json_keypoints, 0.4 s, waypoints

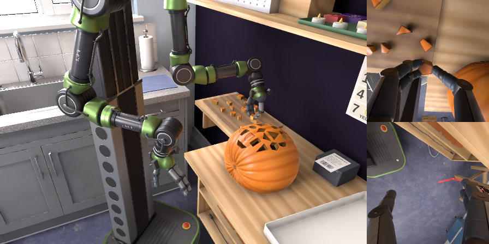R 257 -203 67, 31 -6 -95, 94 -14 31, 126, tips 0 -75 146, 12 74 147, -12 74 147. L 409 378 106, -3 -5 -100, 76 -65 1, 17, tips 0 15 145, 12 -19 146, -12 -18 147. Base. Camera 626 -830 778, -39 76 -52, 90 45 -1
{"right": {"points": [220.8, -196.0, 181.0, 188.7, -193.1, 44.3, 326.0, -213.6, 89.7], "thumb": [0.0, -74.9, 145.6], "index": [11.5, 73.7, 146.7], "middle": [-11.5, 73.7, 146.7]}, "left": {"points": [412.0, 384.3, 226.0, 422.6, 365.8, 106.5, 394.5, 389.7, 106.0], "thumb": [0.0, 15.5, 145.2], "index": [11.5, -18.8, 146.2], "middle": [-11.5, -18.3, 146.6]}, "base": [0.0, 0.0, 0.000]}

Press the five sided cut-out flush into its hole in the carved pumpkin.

{"right": {"points": [221.0, -196.1, 181.0, 188.8, -193.1, 44.3, 326.2, -213.6, 89.6], "index": [11.5, 73.6, 146.8], "middle": [-11.5, 73.6, 146.8]}, "left": {"points": [508.5, 292.2, 313.7, 500.5, 262.1, 197.2, 486.4, 278.9, 196.0], "thumb": [0.0, 7.6, 142.6], "index": [11.5, -12.1, 143.9], "middle": [-11.5, -11.4, 144.3]}, "base": [0.1, 0.1, 0.000]}
